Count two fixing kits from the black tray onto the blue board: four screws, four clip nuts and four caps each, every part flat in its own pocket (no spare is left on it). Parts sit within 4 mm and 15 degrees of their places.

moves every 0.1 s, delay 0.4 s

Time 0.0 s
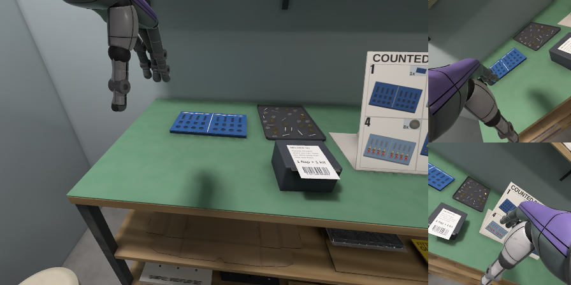C534 R581517305500600500523500597096t515488623i521606624m504606625r487607622e614511232 L473524319500600500477500403096t515512623i521394624m504394625r487393622e401510285 E513534

hold
B503499497
B509495490
B518490479
B527485468
B536480458
B543475450
B548472444
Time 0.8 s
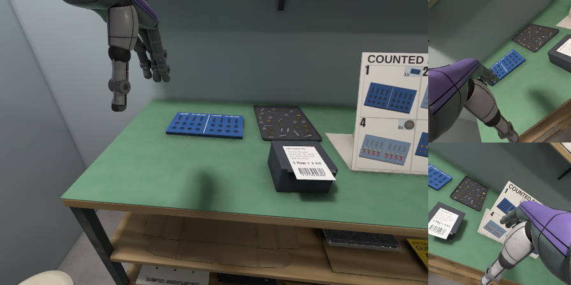C534 R581516305500600500523500597096t515488623i521606624m504606625r487607622e614512233 L473524319500600500477500403096t515512623i521394624m504394625r487393622e401510286 E513534

B553469437
B556467433
B558465430
B558465432
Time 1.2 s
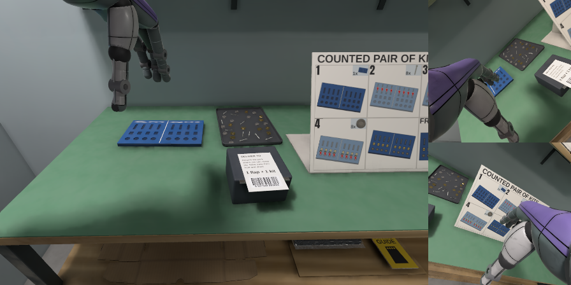C534 R581516305500600500523500597096t515488623i521606624m504606625r487607622e611511233 L473524319500600500477500403096t515512623i521394624m504394625r487393622e397510281 E513534

B557466432
B556466433
B553468437
B548472444
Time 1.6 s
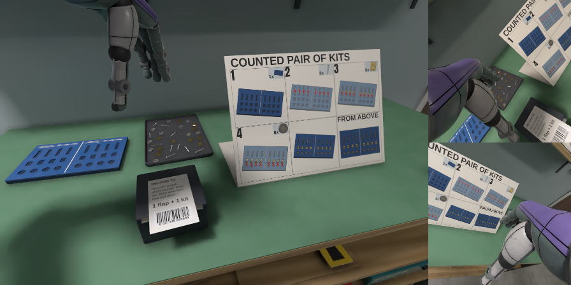C534 R581517305500600500523500597096t515488623i521606624m504606625r487607622e613511232 L473524319500600500477500403096t515512623i521394624m504394625r487393622e401510285 E513534

B542476449
B534481459
B527485468
B518490479
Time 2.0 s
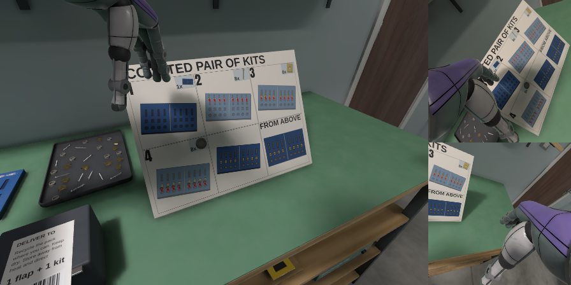C534 R581517305500600500523500597096t515488623i521606624m504606625r487607622e613511232 L473524319500600500477500403096t515512623i521394624m504394625r487393622e400510285 E513534

B509495489
hold
hold
hold
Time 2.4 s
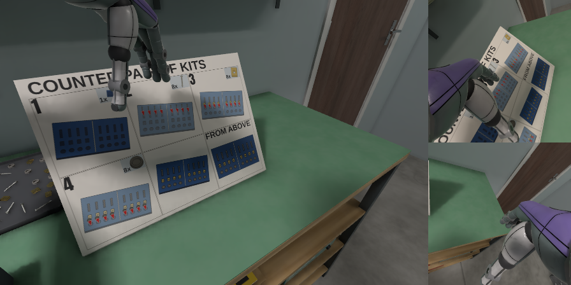C534 R581517305500600500522500597096t515488623i521606624m504606625r487607622e613511232 L473524319500600500478500403096t515512623i521394624m504394625r487393622e399510284 E513534

hold
hold
E510498
E535492
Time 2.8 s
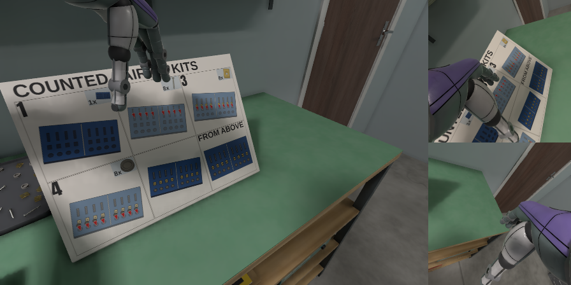C534 R581517305500600500523500597096t515488623i521606624m504606625r487607622e614511232 L473524319500600500477500403096t515512623i521394624m504394625r487393622e401510285 E513534

E568484
E594478
E603476
E590480
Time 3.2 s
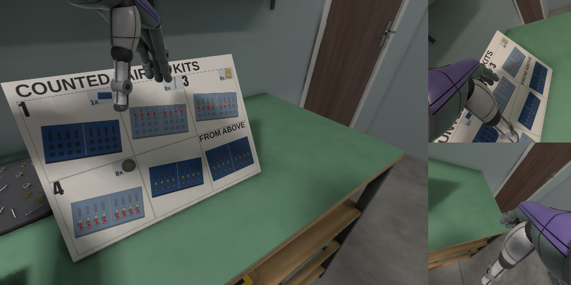C533 R587517298500600500530500595096t515488623i521606624m504606625r487607622e614512223 L480525320500600500470500405096t515512623i521394624m504394625r487393622e405510292 E518533

E561486
hold
hold
hold
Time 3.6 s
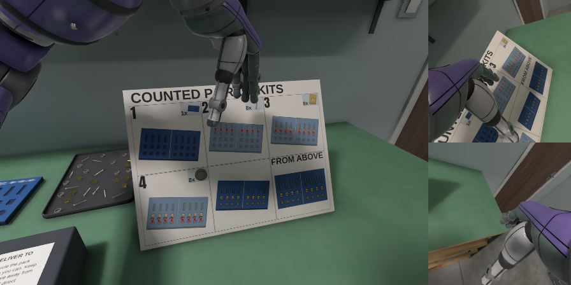C527 R608519257500600500565500576096t515488623i521606624m504606625r487607622e603514177 L519527319500600500435500424096t515512623i521394624m504394625r487393622e439512323 E541528

hold
hold
hold
hold
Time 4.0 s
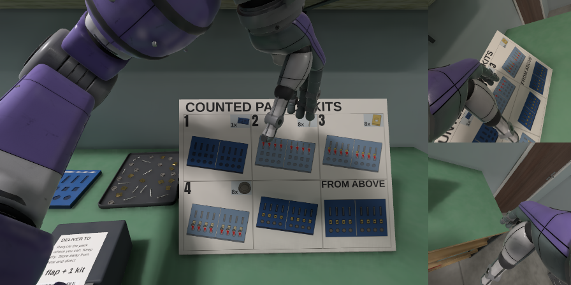C526 R610520249500600500571500571096t515488623i521606624m504606625r487607622e599515170 L526527317500600500429500429096t515512623i521394624m504394625r487393622e446513327 E545527

Li499500500m500505500r500501500
Li497500500m500529496r500518501
Li496500500m501553477r500547490
Li495500500m502552460r502562461
Lm502530456r503543450
Lm501510472r502517458
Lm500501489
Lm500501497r500500493
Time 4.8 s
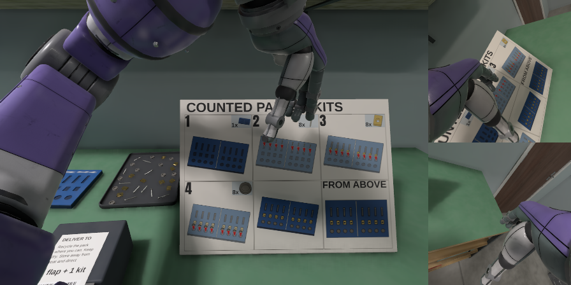C526 R610520249500600500571500571096t515488623i521606624m504606625r487607622e599515170 L526527317500600500429500429076t515512623i517395624m505446603r488443609e446513327 E545527

hold
hold
hold
hold
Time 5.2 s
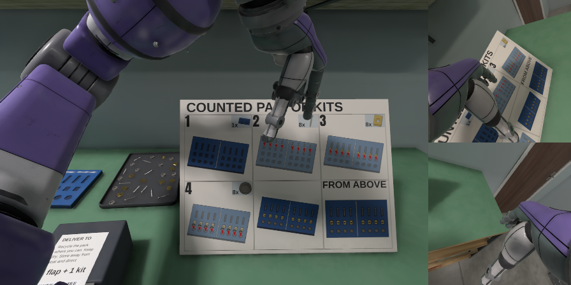C526 R610520249500600500571500571096t515488623i521606624m504606625r487607622e599515170 L526527317500600500429500429072t515512623i515395624m506457575r490460566e446513327 E545527

R498501501501499501500
R496503502502499503500
R494505504502498505500
R492506505503498507500
R489507506505497508500
R486508506506496510500
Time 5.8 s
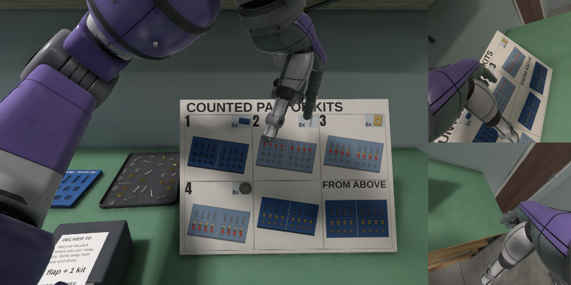C526 R609520249498600501570500571096t515488623i521606624m504606625r487607622e599515170 L526527317500600500429500429071t515512623i515395624m506457574r490460566e446513327 E545527

R484509506506496512500e503513499
R481508507507496515500
R479507507508496517500
R476505506508496519500
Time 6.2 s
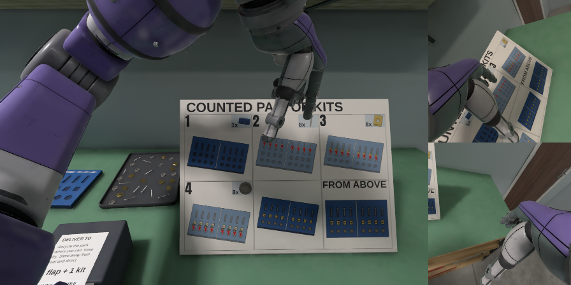C526 R603524252484598508566505575096t515488623i521606624m504606625r487607622e600518169 L526527317500600500429500429071t515512623i515395624m506457574r490460566e446513327 E545527

R474504504509497521500e501516493
R474501503509498523500e501519492
R473497501509498525500e500519491 Le501500500
R472492499509498526500e498517489
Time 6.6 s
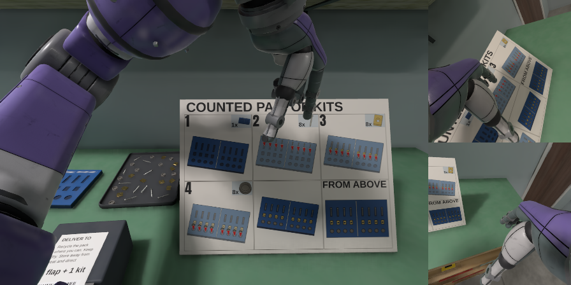C526 R593526255458589517559512580096t515488623i521606624m504606625r487607622e601524167 L526527317500600500429500429071t515512623i515395624m506457574r490460566e446513327 E545527

R472489497509499529500e497518487
R475485495509499532500e496518486
R478480493508500534500e495518485
R481475492507501535500e494516484
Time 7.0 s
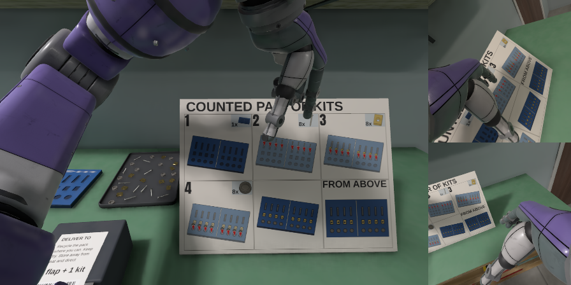C526 R581524256432569525552520583096t515488623i521606624m504606625r487607622e601532163 L526527317500600500429500429071t515512623i515395624m506457574r490460566e446513327 E545527

R485473490505501536500e492512481
R490471489504502538500e491510482
R495469489502502538500e491509482
R501469489501502540500e490507482
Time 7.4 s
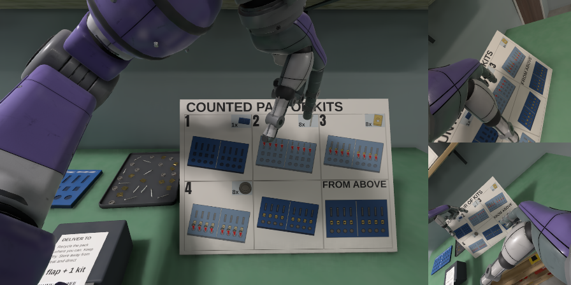C526 R570514254409526532539532586096t515488623i521606624m504606625r487607622e599539156 L526527317500600500429500429071t515512623i515395624m506457574r490460566e446513327 E545527

R507469491499503541500e489503481
R512472493497503541500e489500482
R517475495496503542500e489498483
R521480498494503543500e489495484
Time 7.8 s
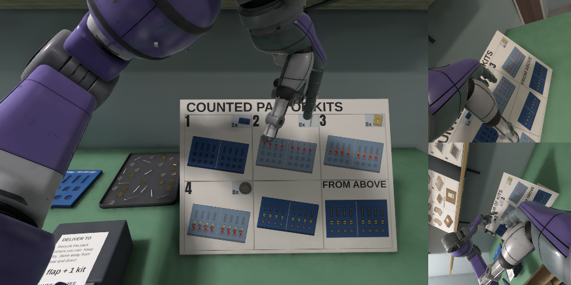C526 R568498249411471535519546587096t515488623i521606624m504606625r487607622e595542148 L526527317500600500429500429071t515512623i515395624m506457574r490460566e446513327 E545527

R524487502492502544500e489492484
R525494506490502544500e490488488
R525502510488502543500e491488491
R525512514486503544500e494485494
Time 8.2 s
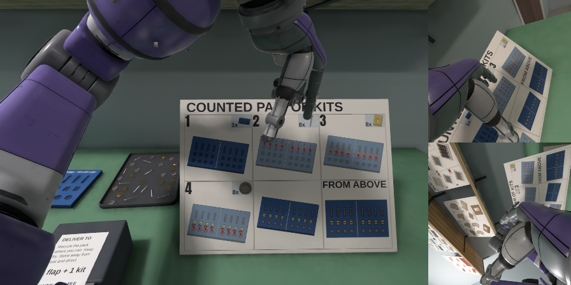C526 R576485247447427542490555583096t515488623i521606624m504606625r487607622e590541140 L526527317500600500429500429071t515512623i515395624m506457574r490460566e446513327 E545527

R522522517484503545500e495483495 Le500501500
R518530518483502545500
R515538519482503545500
R512541516482504543500
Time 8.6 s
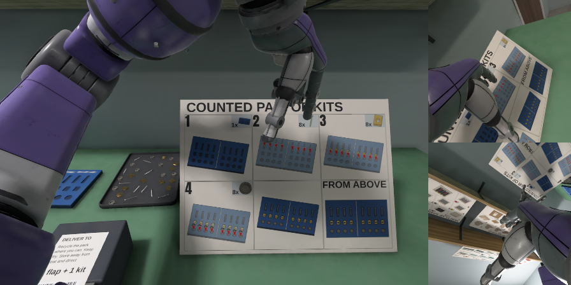C526 R591487253509420560453549573096t515488623i521606624m504606625r487607622e586536136 L526527317500600500429500429071t515512623i515395624m506457574r490460566e446513327 E545527

R509541511484504542500e502492504
R510534503488505541500e503502503
R514528496491508541500e503509501
R518521488495510539500
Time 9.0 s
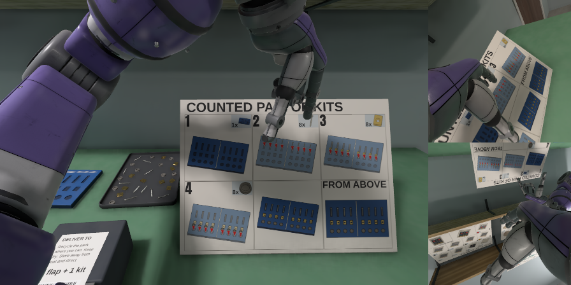C526 R598503260550455574431531566096t515488623i521606624m504606625r487607622e586530136 L526527317500600500429500429071t515512623i515395624m506457574r490460566e446513327 E545527

R520516482498512536500
R520512477500512534500e494517492 Le500500499
R520513473500513533500e492517490
R520516467500515534500e488515487
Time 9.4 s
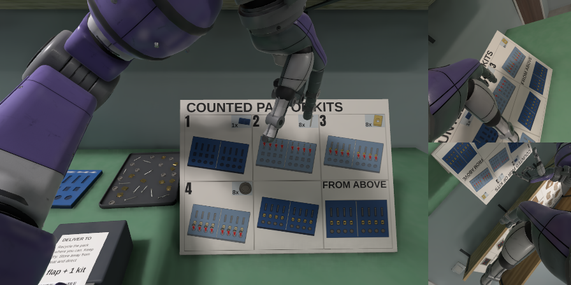C526 R606518257573507568432492573096t515488623i521606624m504606625r487607622e586533136 L526527317500600500429500429071t515512623i515395624m506457574r490460566e446513327 E545527

R515513466501514530500e487512487
R512513465500514529500e486509486
R510512465500515528500e486507487
R507510464500515526500e485505487
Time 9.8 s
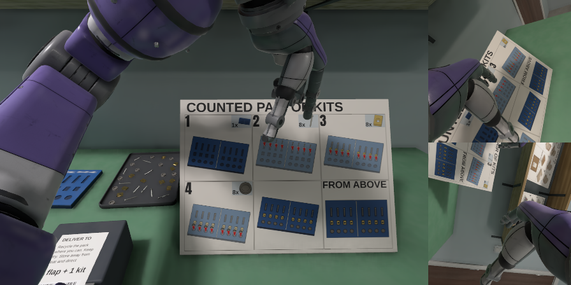C526 R613525247573539556454467583096t515488623i521606624m504606625r487607622e583541132 L526528317500600500429500429071t515512623i515395624m506457574r490460566e446513327 E545527

R504510464500515524500e484503487
R501508466499514522500e484500486
R499506467499514520500e485496489
R497506468499514519500e484495488
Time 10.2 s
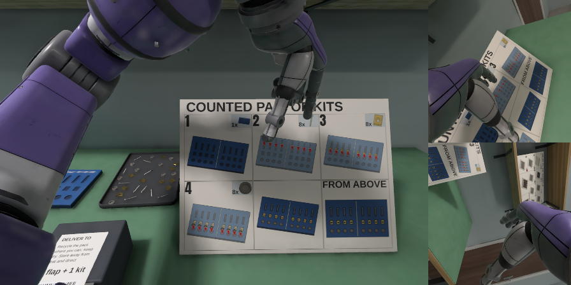C526 R617531230561567542490455589096t515488623i521606624m504606625r487607622e576544126 L526527317500600500429500429071t515512623i515395624m506457574r490460566e446513327 E545527

R495504470499513517500e485494489
R493502472499512516500e486493490
R492501475499512515500e486492491 Le499500500
R492500477498511513500e487492492
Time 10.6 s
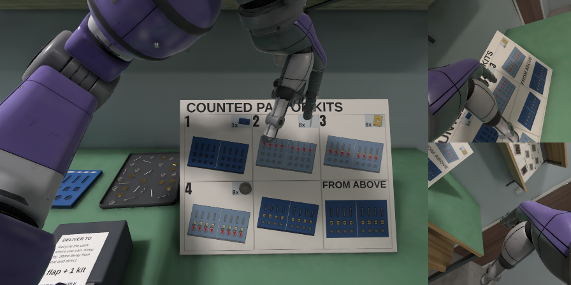C526 R616535216545584530523457588096t515488623i521606624m504606625r487607622e569543120 L526527317500600500429500429071t515512623i515395624m506457574r490460566e446513327 E545527

R491500479498510511500e488491494
R491498481498510510500e489492494
R491498483498509509500e490491495
R492498486498507508500e490491495
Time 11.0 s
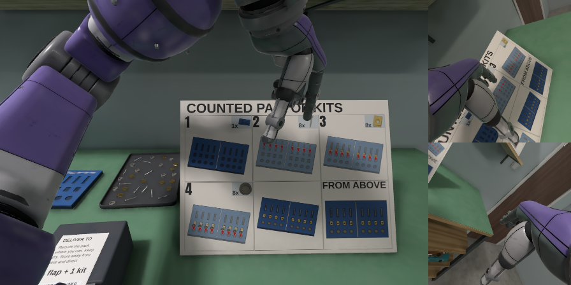C526 R611536203528594521548467581096t515488623i521606624m504606625r487607622e563540116 L526527317500600500429500429071t515512623i515395624m506457574r490460566e446513327 E545527

R493497488499507507500e491491496
R493498490499506506500e494493498
R494498492498505504500e496495498
R496498494499504503500e497496499
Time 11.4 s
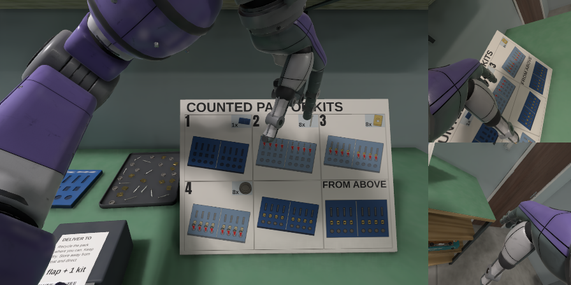C526 R607535195518597516562477575096t515488623i521606624m504606625r487607622e558536114 L526527317500600500429500429071t515512623i515395624m506457574r490460566e446513327 E545527

R497499495499503503500e498498499
R498499497e496497498
R499500498e497498499
hold
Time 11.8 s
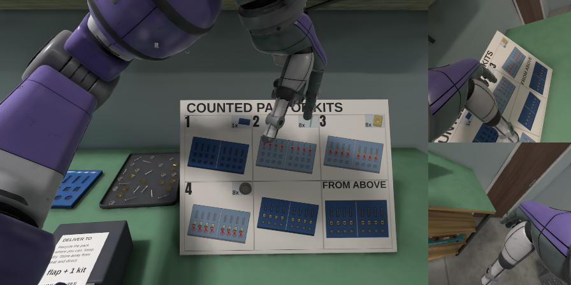C526 R605534192513598513569482570096t515488623i521606624m504606625r487607622e556534113 L526528317500600500429500429071t515512623i515395624m506457574r490460566e446513327 E545527

R500500500
hold
hold
hold
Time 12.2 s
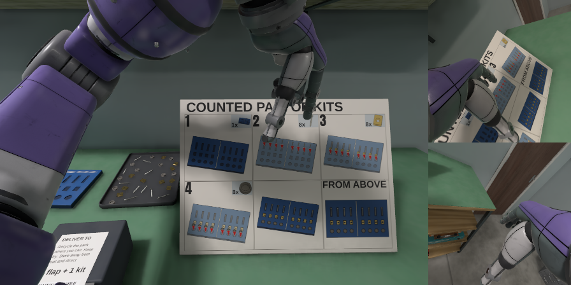C526 R604534191512598512569483570096t515488623i521606624m504606625r487607622e554533113 L526527317500600500429500429071t515512623i515395624m506457574r490460566e446513327 E545527

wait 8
L488498498500499500500t500497501i500509502
L474497497500498500500t500491502i500514502
L456498496500496500500t500489501i500516497
L443500496500495500500t500488500i500512492
L437504499500494500500t500491497i500511485
L437506503500494500500t500491492i501510486
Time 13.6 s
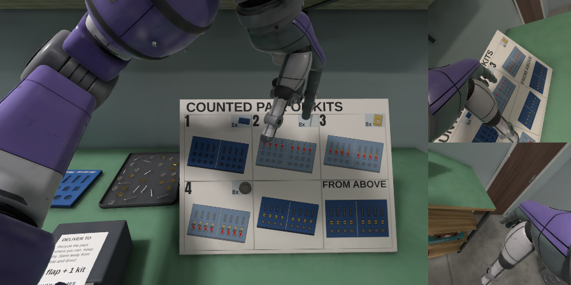C526 R604534191512598512569483570096t515488623i521606624m504606625r487607622e554533113 L522527317500600500430500428067t515511624i515400625m506457574r490460566e442514327 E545527

L438508509500494500500t500488484i501510491
L438510514500494500500t500490485i501510497
L439512520500493501500t500489490i501510500
Re500501500 L443514524500493501500t501490496i501511500e453526456
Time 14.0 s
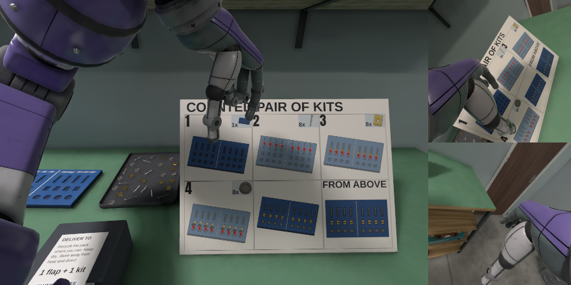C526 R604534191512598512569483570096t515488623i521606624m504606625r487607622e555533113 L495528316501600501437502423040t516494622i515421611m506457574r490460566e421522321 E545527

L447516530500493500500t502490499i501505500e456519449
L450516534501493501500t502491500i501505500e466515454
L454518538501494500500t501493500e478512463
L458522543501494500500t500496500i500501499e485512472
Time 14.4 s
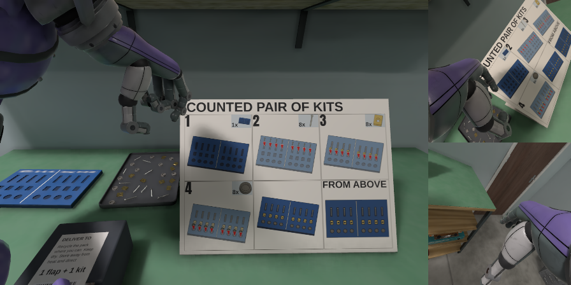C526 R604534191512598512569482570096t515488623i521606624m504606625r487607622e555533113 L469533324502600501445502417019t516480607i517434608m506457574r490460566e399535305 E545527

L463524546501494500500t500499498i501506497m500500499r500500499
L467527547501494500500t500502500i500500499m500499500r500501500
L472530547502494500500t500499500i500501500
L476534547502495500500t501493498i501505498m500500498r500500498e500503500
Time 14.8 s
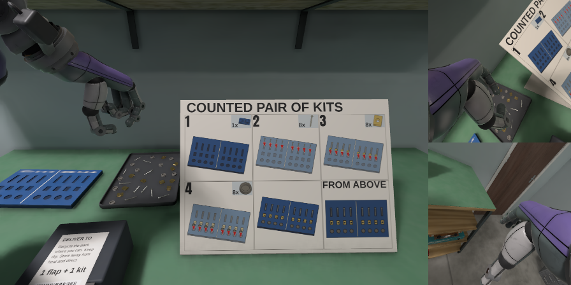C526 R604534191512598512569483570096t515488623i521606624m504606625r487607622e555533113 L449541340502600501453502412007t518470607i518438608m506457574r490460566e388541288 E545527

L481541543501496500500t500499500i500499501m500500501r500499500e501506503
L485546538501496500500t500499500m500500501
L492539524i499496502r500500501
L498529510501499500500
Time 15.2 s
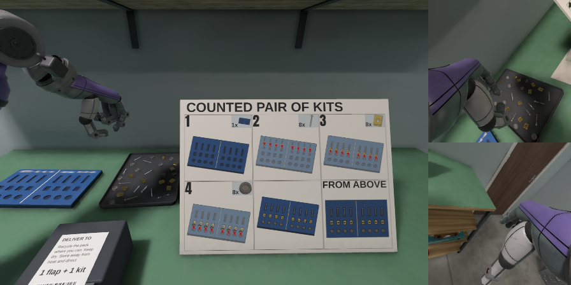C526 R604534191512598512569483570096t515488623i521606624m504606625r487607622e555533113 L436554360502600502460503408005t518468606i519441607m506456574r490460566e386542285 E545527

L501515503
L502505501
hold
hold
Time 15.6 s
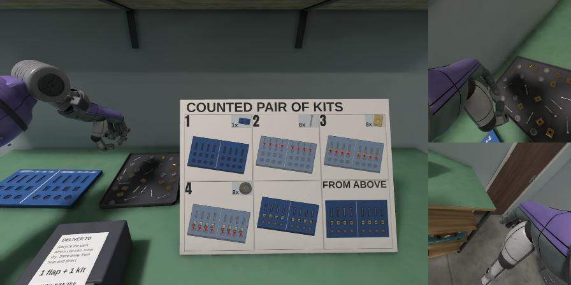C526 R604534191512598512569483570096t515488623i521606624m504606625r487607622e555533113 L431569371501600502463503407005t518467606i518439608m506456575r490460566e386543285 E545527

L503500499500507500500t500502501i500498500
L507500498500516500500
L511502497500527500500e504505507
L513504496500534500500e506506512
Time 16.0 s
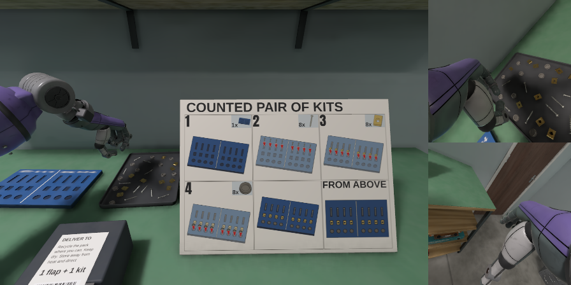C526 R604534191512598512569483570096t515488623i521606624m504606625r487607622e555533113 L431572371501600503463503407005t518467606i518439608m506456575r490460566e386543285 E545527

L514505495500538500500e508504515
L514506494500539500500
L514508495500538500500
L515510495500539500500
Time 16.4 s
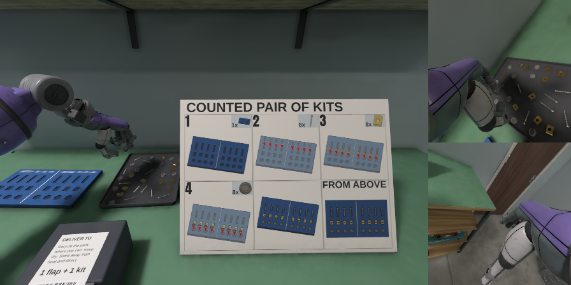C526 R604534191512598512569483570096t515488623i521606624m504606625r487607622e555533113 L435572370502600503438503422007t518469607i518437608m506456575r490460566e388544288 E545527

L514513495500538500500
L513516495500536500500
L510518496500528500500
L507518498500517500500
